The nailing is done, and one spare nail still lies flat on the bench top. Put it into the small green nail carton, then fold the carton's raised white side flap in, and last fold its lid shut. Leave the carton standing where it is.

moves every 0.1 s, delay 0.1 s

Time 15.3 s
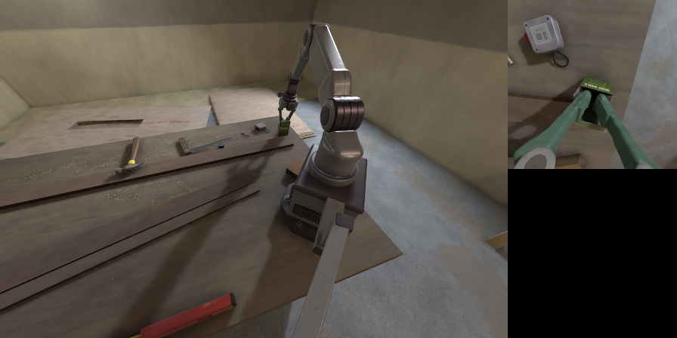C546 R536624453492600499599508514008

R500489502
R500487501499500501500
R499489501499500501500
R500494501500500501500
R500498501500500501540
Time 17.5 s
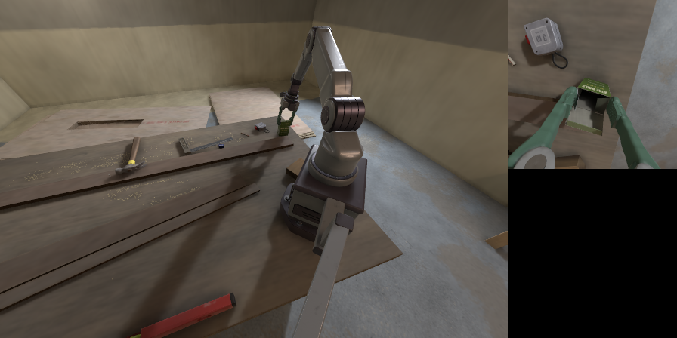C546 R537624454486599498598514514046

R503501500500500500494
R503501500500500498500
hold
hold
hold
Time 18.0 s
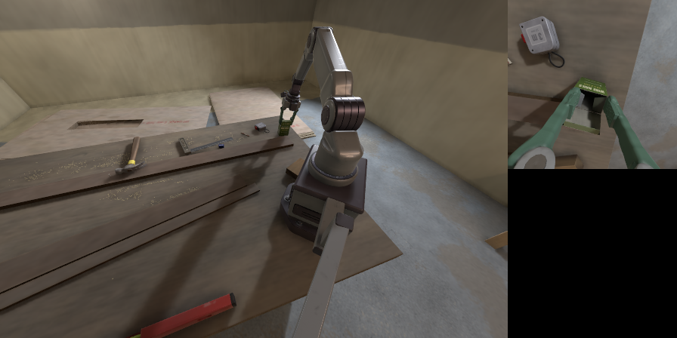C546 R538624454487599498598513514040

R500501500500500500496
hold
hold
hold
R500497500
R500489502500500499500
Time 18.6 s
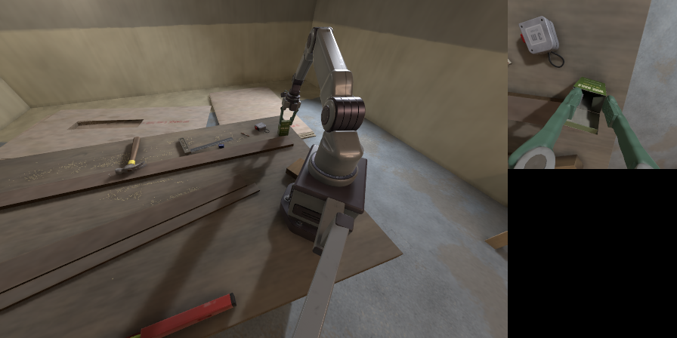C546 R539625454488599498598513514036

R499482502500500497500
R496479501501500495500
R495479496501500494493
R496480489501500492500
R497486481501500493485
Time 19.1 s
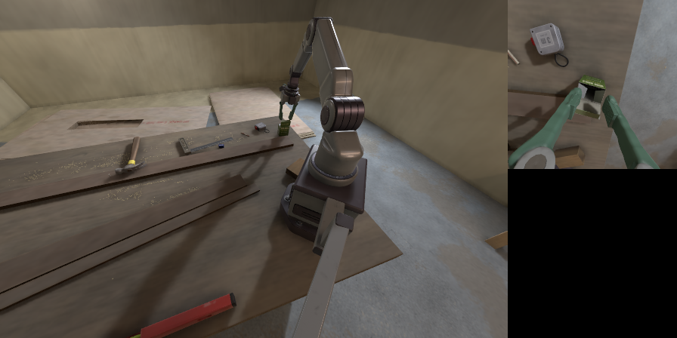C546 R537616454494600500599506514033

R501494475500500497500
R503501475499500500494
R503506480
R502506486500500500500
R501503494
